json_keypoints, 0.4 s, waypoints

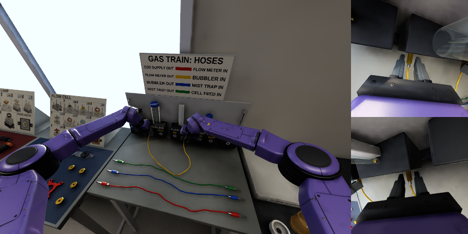R 643 12 922, 40 24 -89, -9 -95 -29, 27. L 662 237 921, 35 -25 -90, -8 -97 24, 27. Base. Camera 139 10 1425, 82 10 -57, 12 -99 0
{"right": {"points": [595.7, -16.8, 1028.0, 645.3, 34.3, 928.6, 641.2, -10.9, 914.6]}, "left": {"points": [619.9, 267.3, 1029.5, 659.8, 214.2, 926.9, 663.6, 259.8, 915.5]}, "base": [0.0, 0.0, 0.000]}

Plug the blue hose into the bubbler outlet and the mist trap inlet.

{"right": {"points": [506.7, -41.1, 1056.5, 566.8, -16.2, 953.0, 547.1, -58.1, 942.3]}, "left": {"points": [533.0, 278.8, 1057.5, 587.2, 248.1, 952.2, 574.7, 292.7, 943.3]}}
